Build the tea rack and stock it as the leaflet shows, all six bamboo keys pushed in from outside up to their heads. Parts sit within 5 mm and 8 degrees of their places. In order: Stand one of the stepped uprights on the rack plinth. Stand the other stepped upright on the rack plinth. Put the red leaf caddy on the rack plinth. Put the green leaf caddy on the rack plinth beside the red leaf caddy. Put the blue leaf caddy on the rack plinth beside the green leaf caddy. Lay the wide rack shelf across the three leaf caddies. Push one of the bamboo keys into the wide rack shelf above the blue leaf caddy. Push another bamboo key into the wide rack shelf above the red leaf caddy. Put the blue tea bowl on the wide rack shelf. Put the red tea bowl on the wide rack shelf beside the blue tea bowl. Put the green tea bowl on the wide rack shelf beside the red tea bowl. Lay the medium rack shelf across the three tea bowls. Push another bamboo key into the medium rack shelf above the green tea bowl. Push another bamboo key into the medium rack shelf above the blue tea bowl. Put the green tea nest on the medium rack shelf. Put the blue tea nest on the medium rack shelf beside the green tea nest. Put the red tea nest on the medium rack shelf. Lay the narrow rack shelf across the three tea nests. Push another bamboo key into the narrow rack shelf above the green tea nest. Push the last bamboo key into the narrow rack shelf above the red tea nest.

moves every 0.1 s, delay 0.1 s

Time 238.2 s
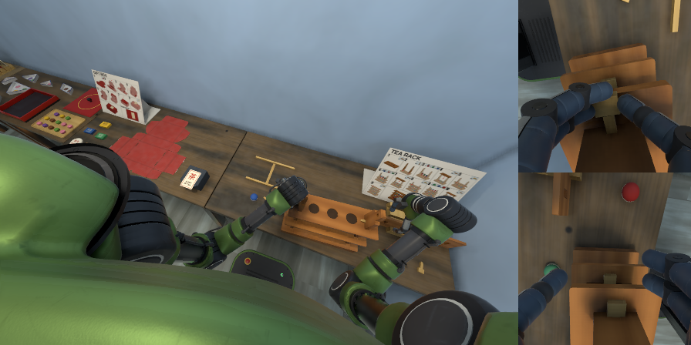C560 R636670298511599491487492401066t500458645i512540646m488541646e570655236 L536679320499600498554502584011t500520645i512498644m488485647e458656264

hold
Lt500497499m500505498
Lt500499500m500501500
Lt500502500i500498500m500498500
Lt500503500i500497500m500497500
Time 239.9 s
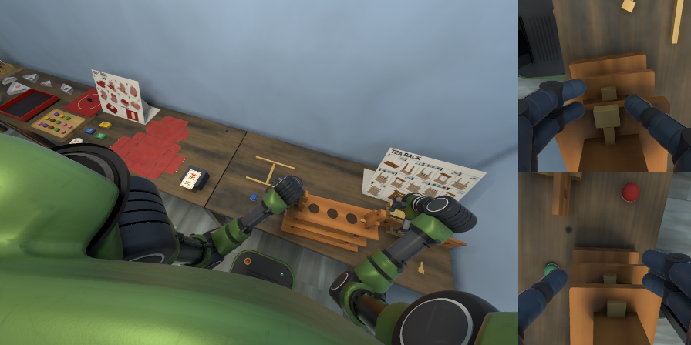C560 R636670298511599491487492401066t500458645i512540646m488541646e570655236 L532679321500600498547502588034t500526645i512475647m488475647e457656263

L493499502501487500500
L493499502501487500500
L495500505501489500500
L498500511501492500500
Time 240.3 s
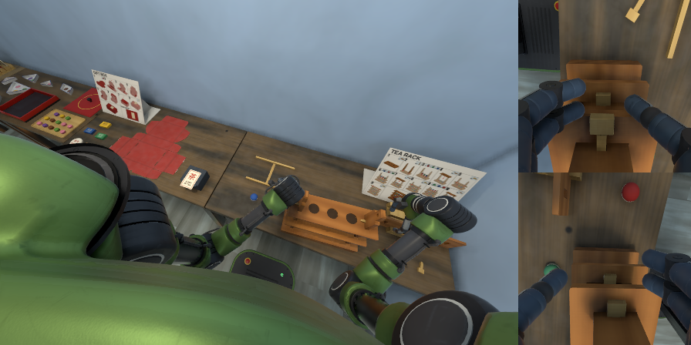C560 R636670298511599491487492401066t500458645i512540646m488541646e570655236 L530679322500600499533501595034t500526645i512475647m488475647e456656263

L502500514501495500500
L506500513
L510499508
L512499501
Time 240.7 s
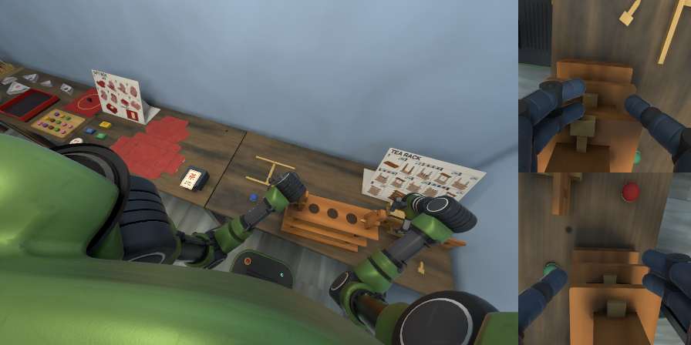C560 R636670298511599491487492401066t500458645i512540646m488541646e570655236 L531679326500600500527500596034t500526645i512475647m488475647e459656265

L513499497
L513500495
L510500496
L506499497
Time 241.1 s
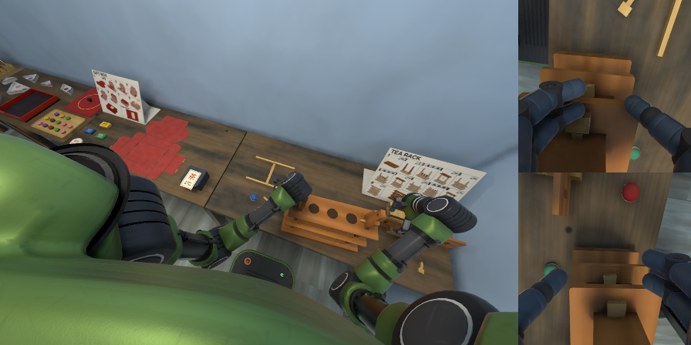C560 R636670297511599491487492401066t500458645i512540646m488541646e570655236 L536679326500600500527500596034t500526645i512475647m488475647e462655267

hold
hold
hold
R498502505497491497500 L491488502t500504500i500495500m500496499
